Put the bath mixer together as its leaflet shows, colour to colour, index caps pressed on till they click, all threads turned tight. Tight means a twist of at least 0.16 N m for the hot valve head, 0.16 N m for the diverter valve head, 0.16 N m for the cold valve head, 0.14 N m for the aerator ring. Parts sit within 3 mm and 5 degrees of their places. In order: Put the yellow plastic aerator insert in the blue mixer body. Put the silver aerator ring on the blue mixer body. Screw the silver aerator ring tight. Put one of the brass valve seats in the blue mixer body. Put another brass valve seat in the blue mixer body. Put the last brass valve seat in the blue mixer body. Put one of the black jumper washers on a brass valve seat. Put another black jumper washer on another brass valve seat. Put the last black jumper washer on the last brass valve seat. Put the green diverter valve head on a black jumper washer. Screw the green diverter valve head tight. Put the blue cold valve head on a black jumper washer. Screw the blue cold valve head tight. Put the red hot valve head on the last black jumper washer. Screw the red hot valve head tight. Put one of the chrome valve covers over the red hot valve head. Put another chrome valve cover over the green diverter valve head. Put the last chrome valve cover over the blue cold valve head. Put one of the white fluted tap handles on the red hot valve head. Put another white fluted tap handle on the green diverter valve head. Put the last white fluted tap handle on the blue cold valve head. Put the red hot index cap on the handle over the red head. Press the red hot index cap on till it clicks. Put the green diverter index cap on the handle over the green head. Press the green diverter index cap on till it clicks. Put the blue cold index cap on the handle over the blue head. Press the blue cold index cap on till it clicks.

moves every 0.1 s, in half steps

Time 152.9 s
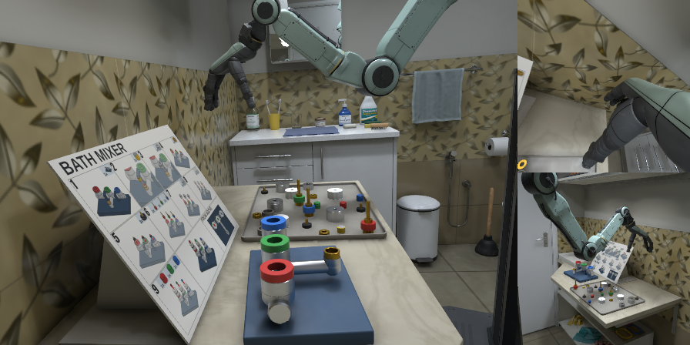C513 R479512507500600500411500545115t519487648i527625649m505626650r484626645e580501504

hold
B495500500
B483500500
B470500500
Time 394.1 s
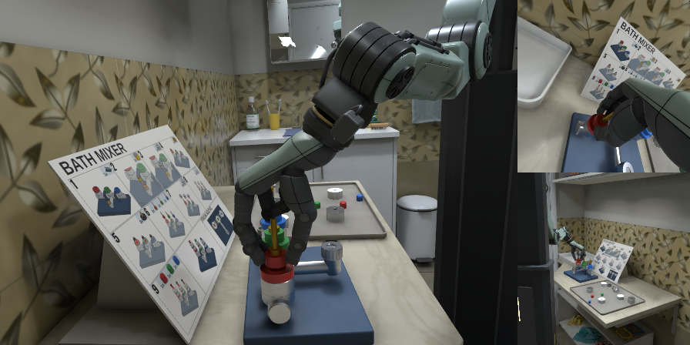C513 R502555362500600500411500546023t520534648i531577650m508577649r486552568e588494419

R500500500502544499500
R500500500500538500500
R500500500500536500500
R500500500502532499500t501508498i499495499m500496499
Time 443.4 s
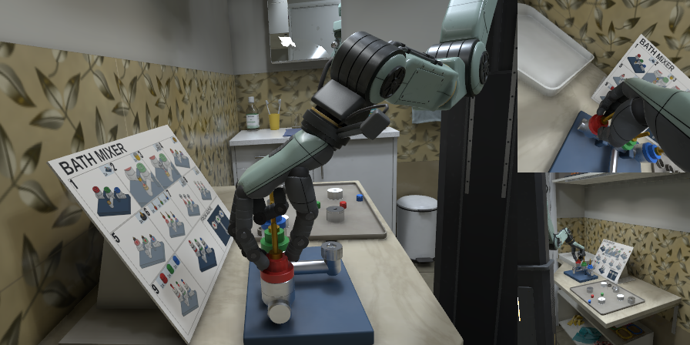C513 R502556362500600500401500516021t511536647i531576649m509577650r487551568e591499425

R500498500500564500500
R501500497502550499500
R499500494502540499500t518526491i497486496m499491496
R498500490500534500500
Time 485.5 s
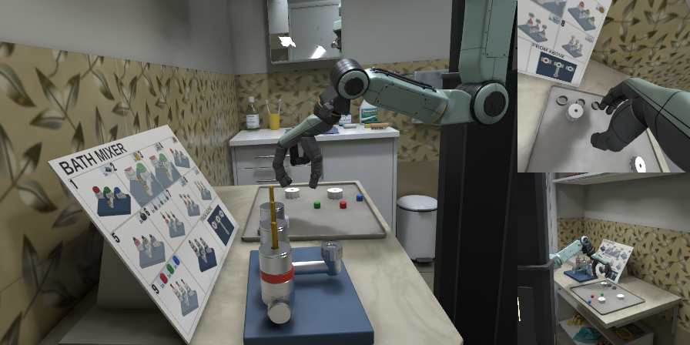C513 R521559467500600499417501556054t519520649i531592650m508593650r487549579e631521470

R513514607
R509516607501502502500
R509518607
R503518605
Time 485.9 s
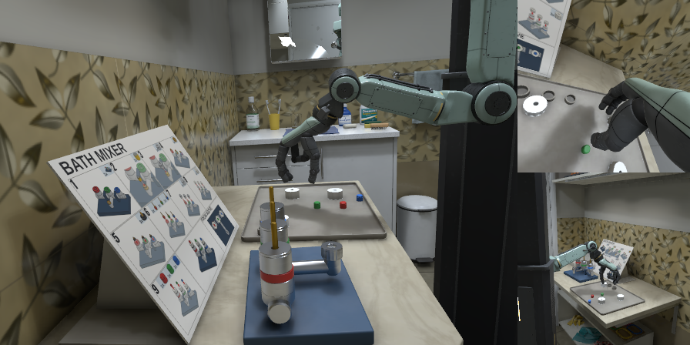C513 R524563491500600499418501557054t519520649i531592650m508593650r487549579e636521471

R496518599
R489520583
R487518566
R485516541
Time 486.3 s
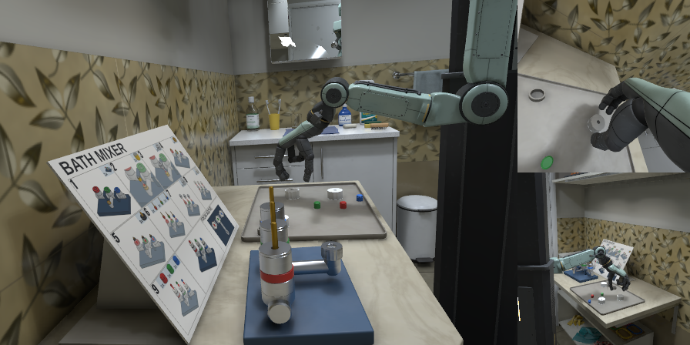C513 R523567508500600499418501557054t519520649i531592650m508593650r487549579e631521471

R485514521503502501500
R492510508
hold
hold
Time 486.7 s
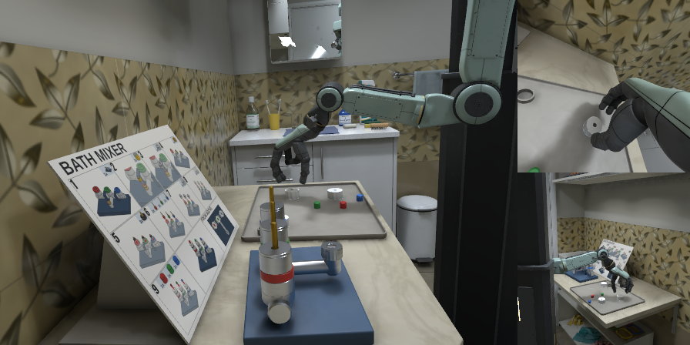C513 R520569513500600500418500558054t519520649i531592650m508593650r487549579e629521472

hold
hold
R499516498
R499532498
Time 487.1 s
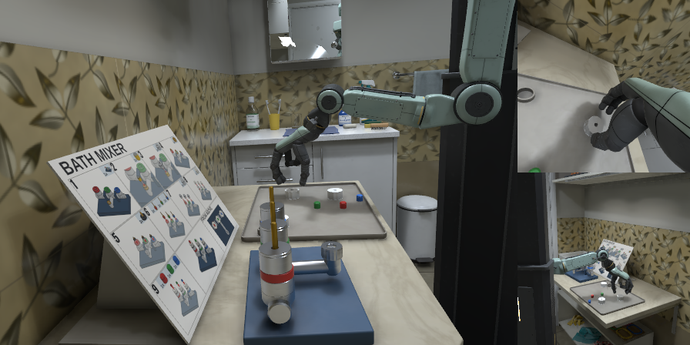C513 R520570512500600500418500558054t519520649i531592650m508593650r487549579e629521472

R500536500
R500534500
R500526500
R502518499
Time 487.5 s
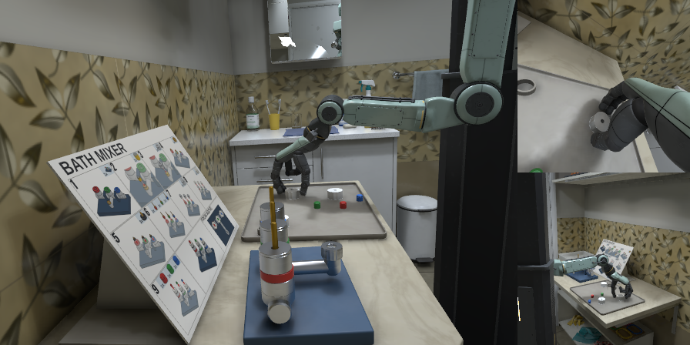C513 R520578512500600500418500558054t519520649i531592650m508593650r487549579e630521472

hold
R500502500
hold
Rt500504500i500495500m500497500
Rt500507500i500492500m500493500
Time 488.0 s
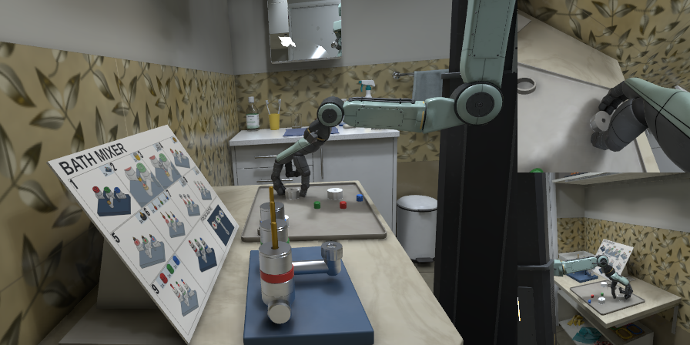C513 R520579512500600500418500558049t519522649i531590650m508591650r487549579e630521472

R500500500t500510500i500494500m500491500
Rt500505500i500494500m500495500
Rt500504500i500496500m500495500
Rt500502499i499498499m500499499
Rt501507498i499497499m500497499r500500497
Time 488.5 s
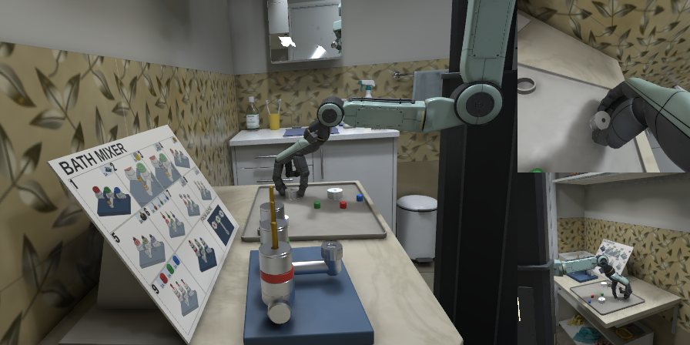C513 R520579512500600500418500558038t519527649i531583650m508584650r487549579e630521472

Rt501509498r500500496
Rt501509498i500496499m500496499
Ri500495499r500500497
Rr500500497
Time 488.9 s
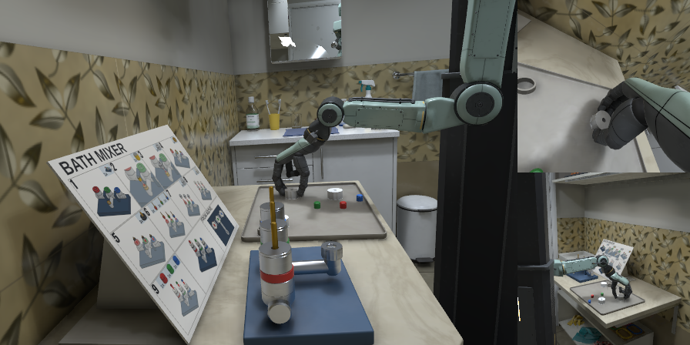C513 R520579512500600500418500558036t520529648i531584650m508585650r487549576e630521472

Rr500500497
Rt500508499r500501497
R500492496
R500478489r500501497
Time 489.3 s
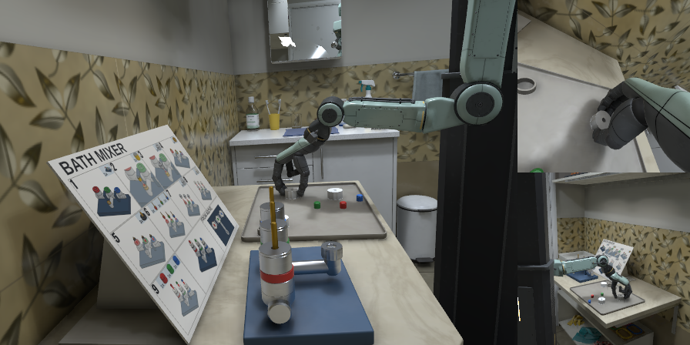C513 R520579512500600500418500558036t519528648i531583650m508585650r487549572e630521472

R496464471
R492458445r500501497
R490456424499500498500
R490454411t501510498i499495499m500495499r500502499
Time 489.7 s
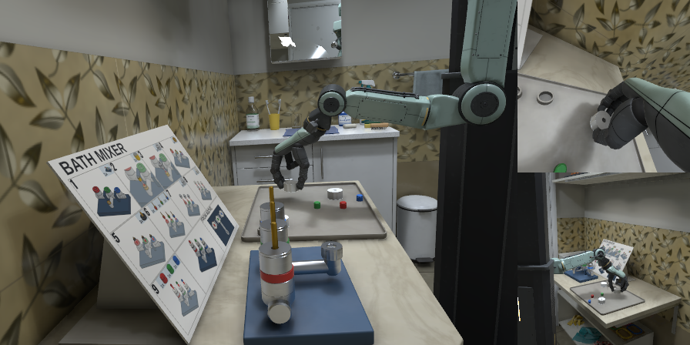C513 R519570501500600500418500558036t519528649i531583650m508585650r487551568e631521471

R488454405t501511498i499494499m500494499
R486458401t502512498
R486460401m500494498
R486460401
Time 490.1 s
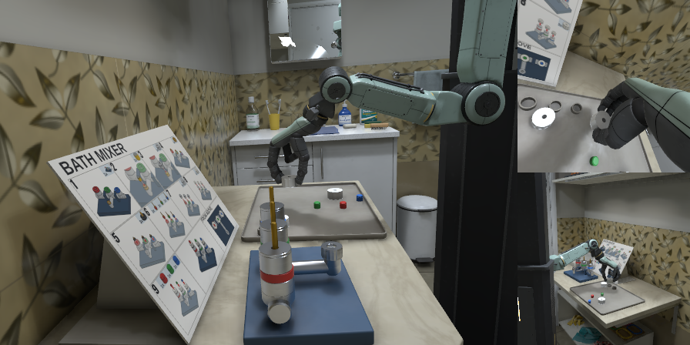C513 R516560479500600501418499558036t520529649i531583650m508584650r487552568e628521470

R486460400
R488462399
R488464399
R485464398
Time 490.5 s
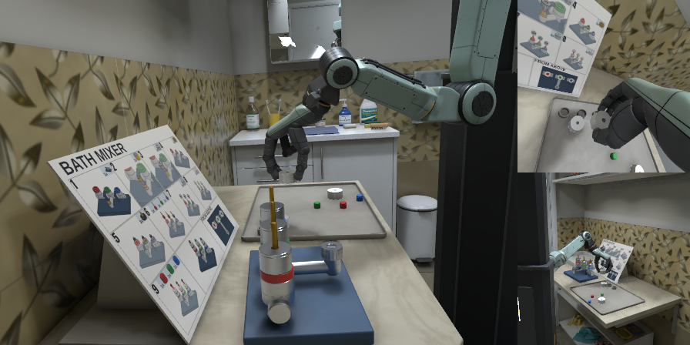C513 R514551457500600501418499558036t520529649i531583650m508584650r487552568e620520466

R485464398
R486466400
R488466399
R488466399
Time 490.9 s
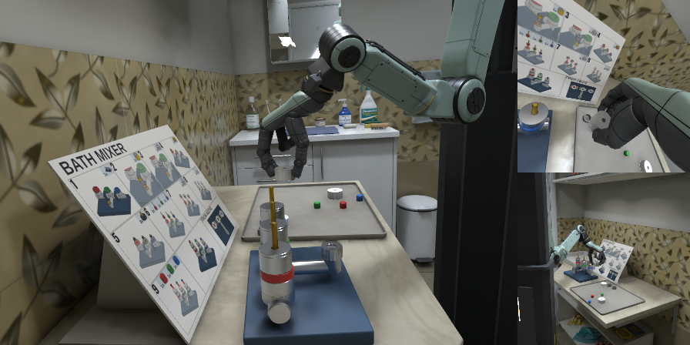C513 R511545437500600501418500558036t520529649i531583650m508584650r487552568e609517458

R488468399
R486470400
R485470398
R487470397t500512497
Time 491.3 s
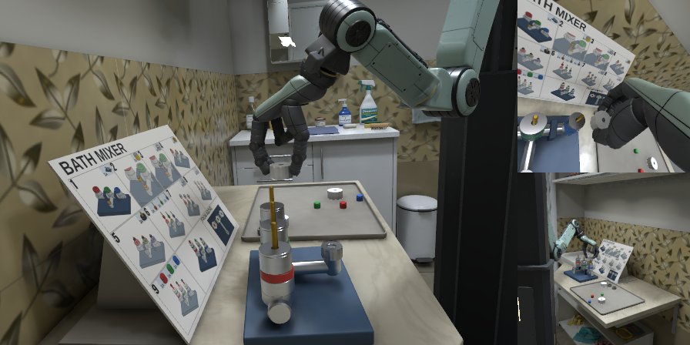C513 R508537412500600500418500558036t520529649i531583650m508584650r487552568e599511445

R489472396
R487474397
R488478399
R487480397
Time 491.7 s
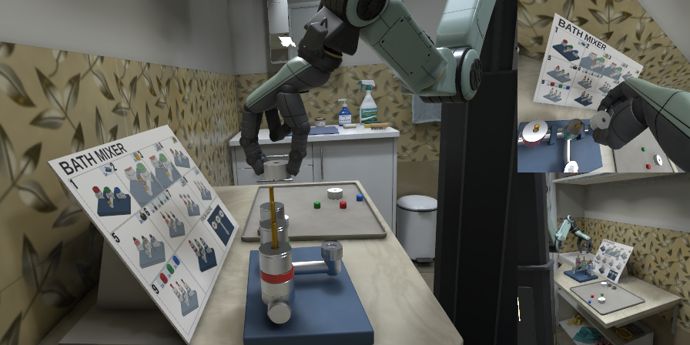C513 R505531388500600501418500558036t519529648i531583650m508584650r487552568e591502430

R487488397
R488496399498502501500
R490510415
R494528440
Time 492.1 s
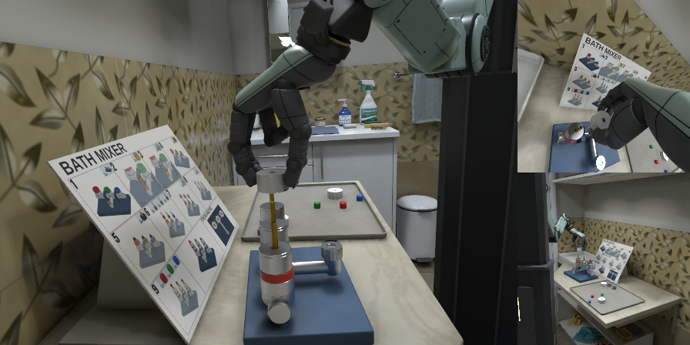C513 R502531367500600501419500559036t519529648i531583650m508584650r487552568e585490416

R497536467
R497532488
R497520499
Rt501510498i499495499m499495498
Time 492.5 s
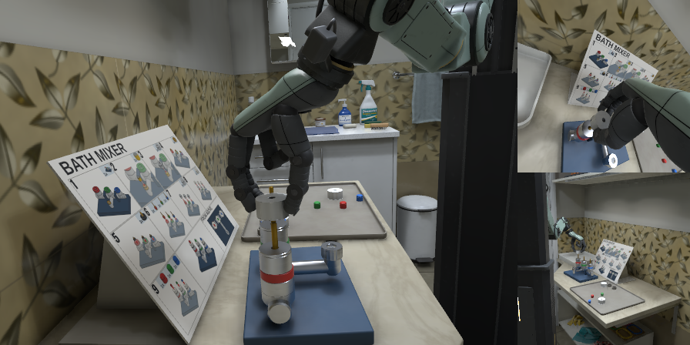C513 R502537362500600500419500559036t519529648i531583650m508584650r487552568e585487413

R501502502t501508499i499496499m499496499
R500502500m500496499
hold
hold
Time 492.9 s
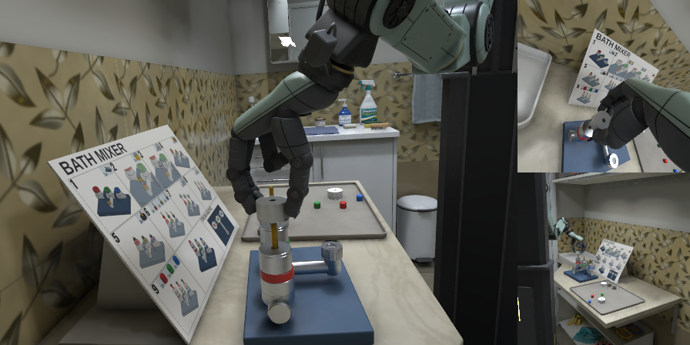C513 R502538362500600500419500559036t519528649i531583650m508584650r487552568e585487413

hold
hold
R500504500
R500508500
R500510500
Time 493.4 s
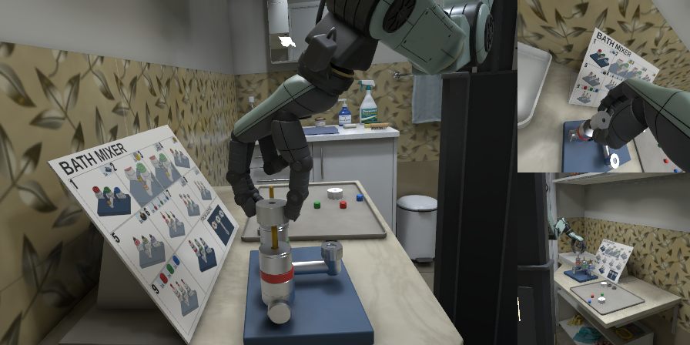C513 R502539362500600500419500558036t519528649i531583650m508584650r487552568e585487413

R500508500
R501508502
R501506502
R500504500
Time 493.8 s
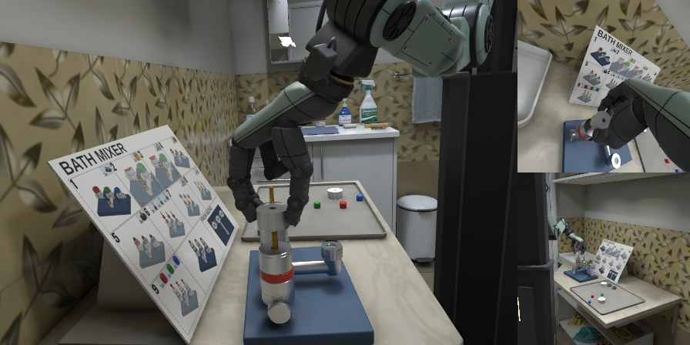C513 R502541362500600500419500558036t519528649i531583650m508584650r487552568e585488413

hold
hold
R500512500
R500526500
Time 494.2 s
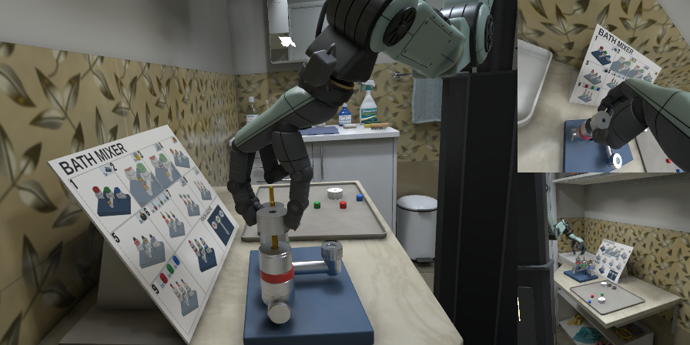C513 R502543362500600500419500559036t519528649i531583650m508584650r487552568e585487413

R500530500
R500528500
R500520500
R501510502t500506499i500497500m500497499
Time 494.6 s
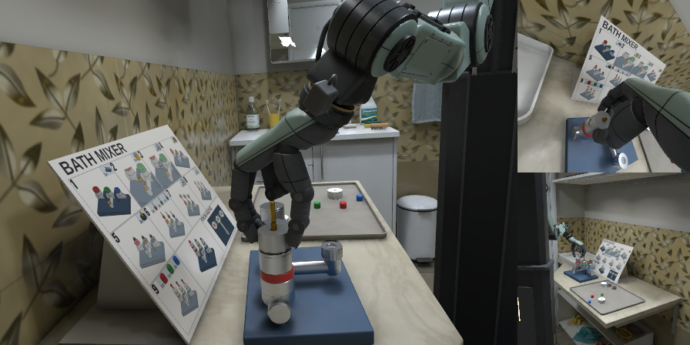C513 R502548362500600500419500558036t519528649i531583650m508584650r487552568e585487413

Rt500502500i500499500m500499500
R500502500t500499500i500501500m500501500
hold
R500500500t500499500i500501500m500501500
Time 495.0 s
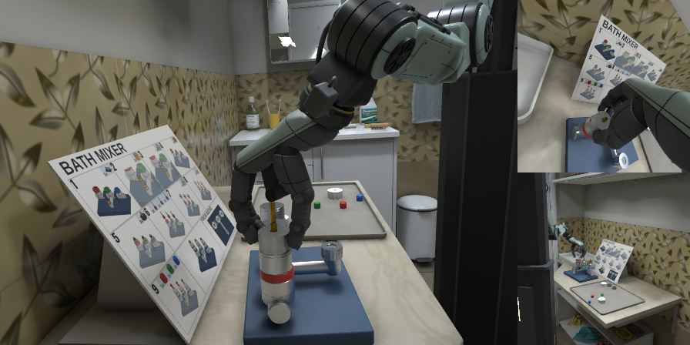C513 R502548362500600500419500559039t519526649i531584650m508585650r487552568e585487413

Ri500501500m500501500
Rt500497500i500503500m500503500
Rt500494500i500507500m500507500r500498503
Rm500505500r500497507
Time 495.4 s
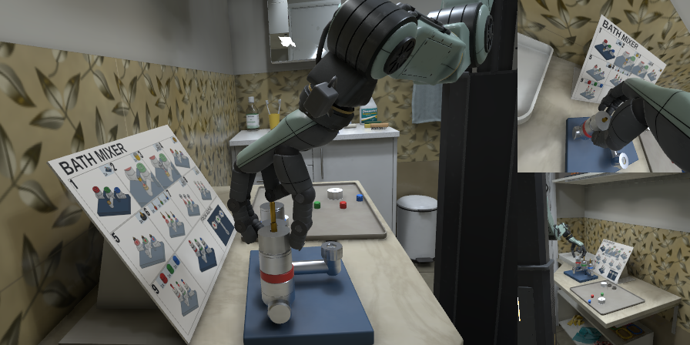C513 R502549362500600500419500559049t519522649i531590650m508591650r487551570e585488413

Rm500503500r500497508
Rr500499507
Rr500500505
Rt501500500r500500503
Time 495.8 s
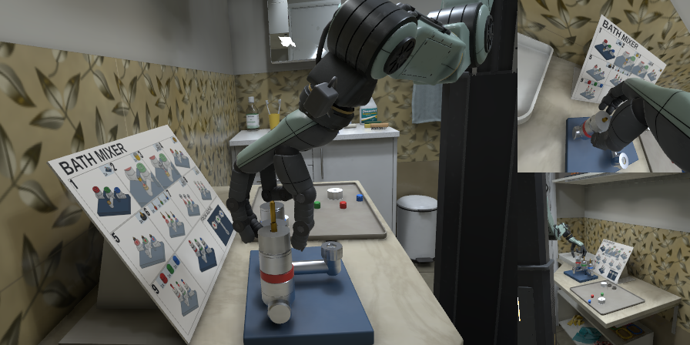C513 R502549362500600500419500558052t519520649i531592650m508592650r487549579e585488413

hold
hold
R501478502
R503458507t500499500i500501500m500501500
R510454528
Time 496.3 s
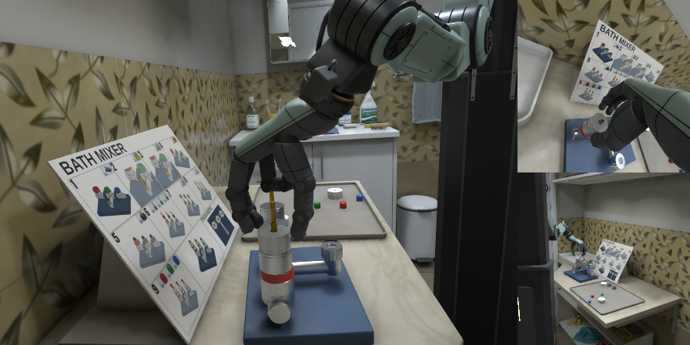C513 R502544363500600500419500558053t520520649i531592650m508592650r487549579e585489414

R516458548
R522466562502498499500
R528478577
R532490591
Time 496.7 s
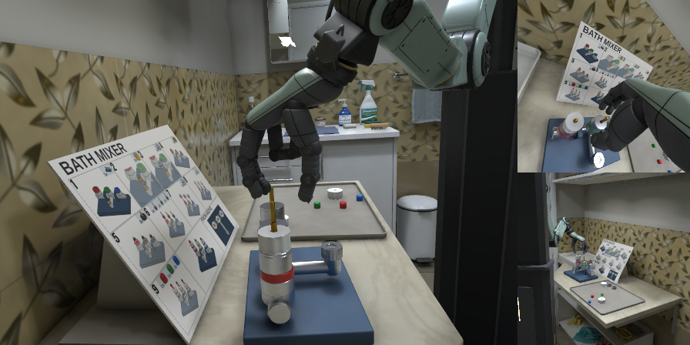C513 R507536376500600500418500558054t519520649i531592650m508593650r487549579e591499424

R532498597
R536502600
R537506602
R536510600
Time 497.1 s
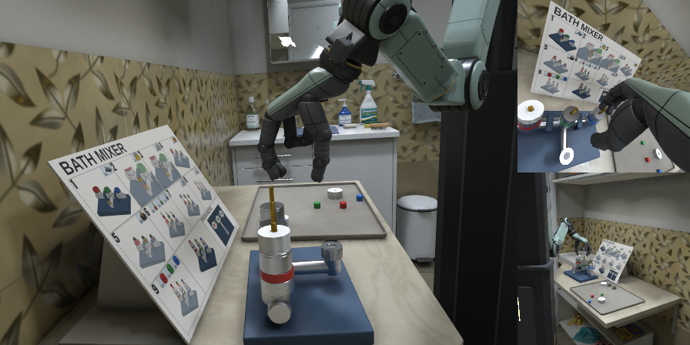C513 R513536395500600500418500558054t519520649i531592650m508593650r487549579e600510439

R534512601
R534512601
R536514600502498499500
R535516598
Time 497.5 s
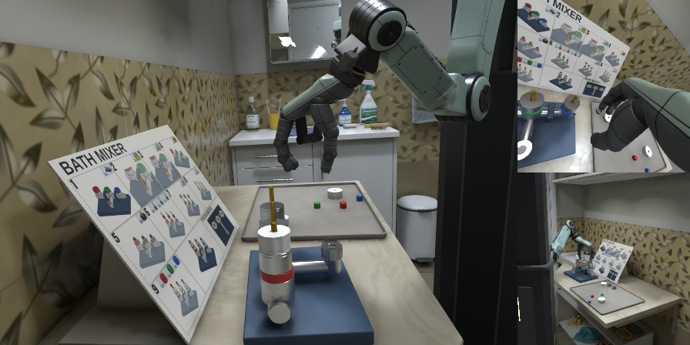C513 R522539420500600500418500557054t519520649i531592650m508593650r487549579e612517454

R535516598
R535516598
R532518597
R534520596
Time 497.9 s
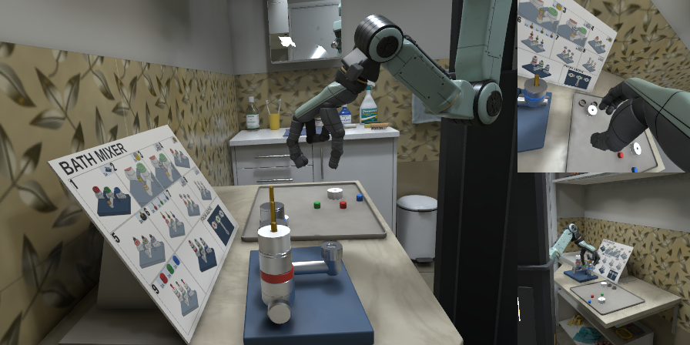C513 R529542442500600500418500557054t519520649i531592650m508593650r487549579e626520466

R534520596
R535522598
R534524596
R534526596
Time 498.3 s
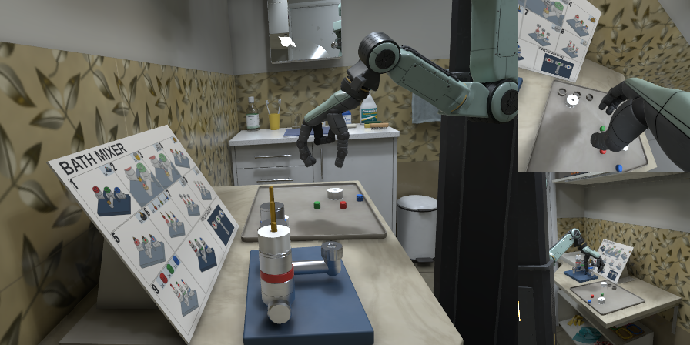C513 R537547464500600500418501557054t519520649i531592650m508593650r487549579e642520473

R534528596
R533528593
R531530589501498502500
R528534586
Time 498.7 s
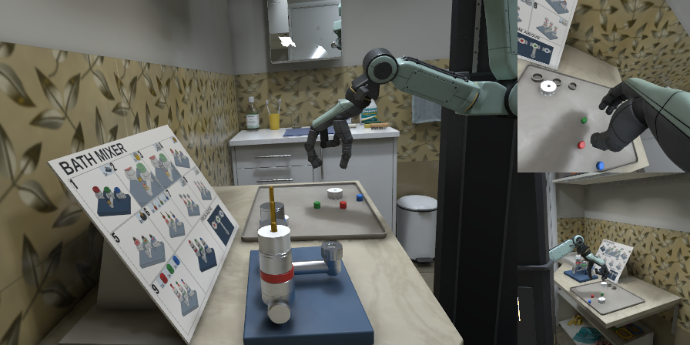C513 R544553485500600499417501556054t519520649i531592650m508593650r487549579e655519470

R529540583
R526544576
R519546559
R512546538
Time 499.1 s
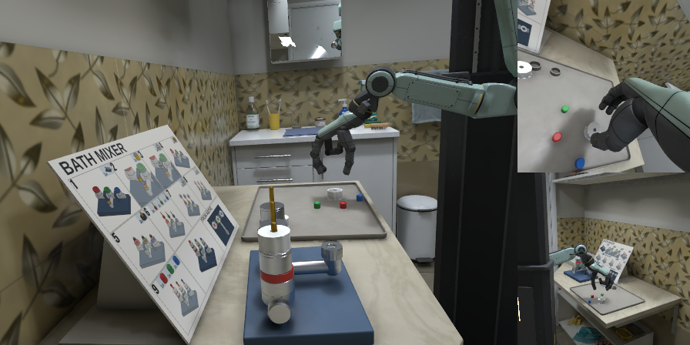C513 R550563501500600499417500556054t519520649i531592650m508593650r487549579e659517462

R506538519
R502528506502500499500
R501514502
R500504500
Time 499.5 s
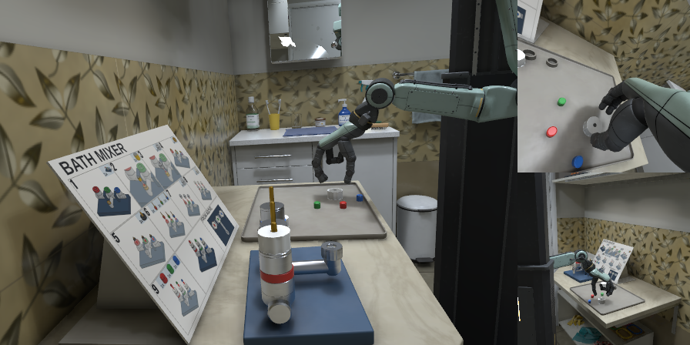C513 R551569504500600500417500556054t519520649i531592650m508593650r487549579e659517461

hold
hold
hold
R500516500
R499532498
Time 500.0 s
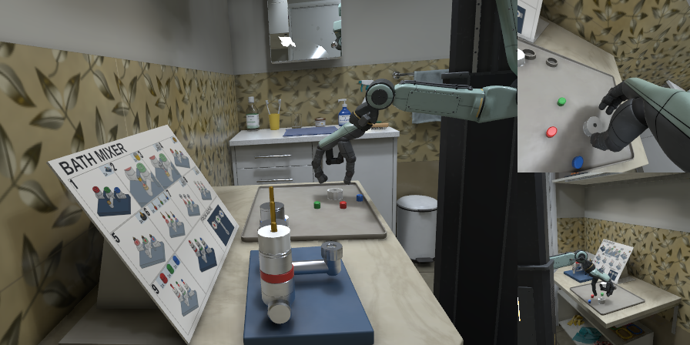C513 R551570504500600500417500556054t519520649i531592650m508593650r487549579e659517461

R499536498
R500534500
R500526500
R500518500
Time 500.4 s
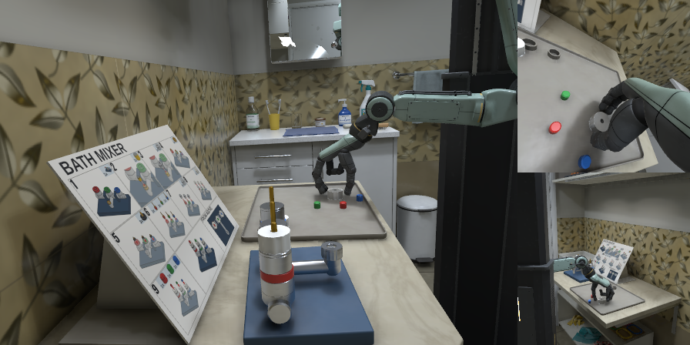C513 R551578504500600500417500556054t519520649i531592650m508593650r487549579e659517461

hold
hold
R500500500
Rt500504500i500496500m500497500
R500502500t500508500i500492500m500493500
